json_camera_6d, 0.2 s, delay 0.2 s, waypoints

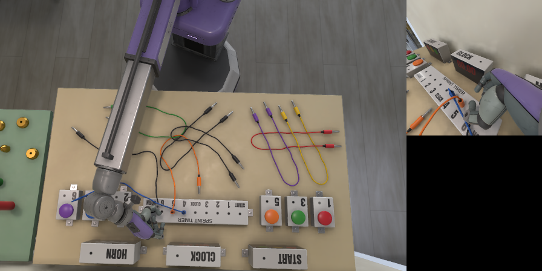R -131 267 996, 53 -13 84, 31 95 -5, 8, tips 18 29 104, 18 67 105, 6 36 86, -9 31 78, -18 32 70. Base. Camera 1120, 0 -23 -97
{"arm": {"position": [-0.131, 0.267, 0.996], "rotation": [0.788, -0.290, -0.543, 0.313, 0.948, -0.052], "gripper": 0.008, "thumb": [0.018, 0.029, 0.104], "index": [0.018, 0.067, 0.105], "middle": [0.006, 0.036, 0.086], "ring": [-0.009, 0.031, 0.078], "little": [-0.018, 0.032, 0.070]}, "base": [0.000, 0.000, 0.000]}

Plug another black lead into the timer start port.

{"arm": {"position": [-0.115, 0.250, 0.973], "rotation": [0.827, -0.158, -0.540, 0.151, 0.987, -0.058], "gripper": 0.008, "thumb": [0.018, 0.028, 0.104], "index": [0.018, 0.067, 0.105], "middle": [0.006, 0.036, 0.086], "ring": [-0.009, 0.031, 0.078], "little": [-0.018, 0.033, 0.071]}, "base": [0.000, 0.000, 0.000]}
